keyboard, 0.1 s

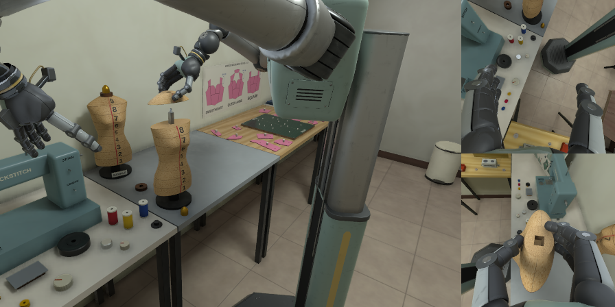R -198 253 1042, -53 68 -50, -77 -15 62, 48, tips 0 -33 145, 23 19 144, 0 33 147, -23 34 147. L -333 262 593, 27 87 42, 94 -14 -31, 126, tips 0 76 145, 23 -74 147, 0 -74 147, -23 -74 146. Base. Camera 674, 2 41 91, 100 -5 0

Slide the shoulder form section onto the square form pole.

R> d2 f6 s4 q1 x15
